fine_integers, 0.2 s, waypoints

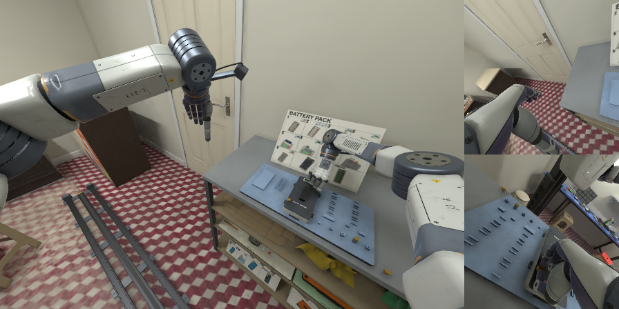R 505 -495 41, 0 0 -100, -65 76 0, 2, tips 18 34 106, 19 58 107, 7 43 71, -10 40 63, -21 40 57. L 589 -40 341, 0 0 -100, -100 0 0, 96, tips 15 12 123, 21 -106 124, 4 -106 125, -13 -107 122, -28 -104 102. Base. Camera 136 -20 559, 79 -18 -58, -23 -97 0
50540,-49470,4109,-10878,29445,5,189,1772,3359,10577,1881,5779,10731,651,4318,7068,-998,4047,6300,-2084,3950,5692,58929,-3966,34094,22215,-22211,-6,9600,1504,1197,12309,2112,-10565,12424,397,-10619,12530,-1256,-10691,12154,-2816,-10438,10222,0,0,0

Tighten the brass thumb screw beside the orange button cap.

50625,-49473,4065,-869,31402,-31,0,1846,3843,10343,1948,5165,10539,653,4322,6669,-998,4050,5940,-2020,4068,5395,58892,-3963,34118,22215,-22213,-1,9600,1504,1197,12309,2112,-10565,12424,397,-10619,12530,-1257,-10691,12154,-2817,-10438,10222,38,29,-9
